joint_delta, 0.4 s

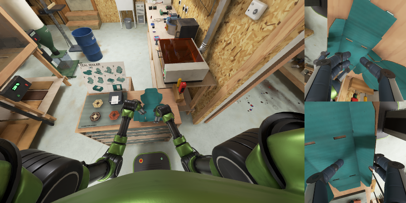R joints -17 -6 101 0 -61 -152, 449 -63 906, -12 27 -95, -99 6 14, 56, tips 0 -37 146, 12 36 146, -12 37 147. L joints -17 0 103 -3 -65 -134, 504 36 964, -1 -42 -91, 94 30 -15, 21, tips 0 20 146, 12 -19 147, -12 -19 146. Torso joints 770. Base. Camera 97 -7 1761, 53 -5 -85, -9 -100 0

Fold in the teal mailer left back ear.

R503510473506497496517t500482501i500500500m500500500 L545291588457720528499t500500500i500500500m500500501 T499
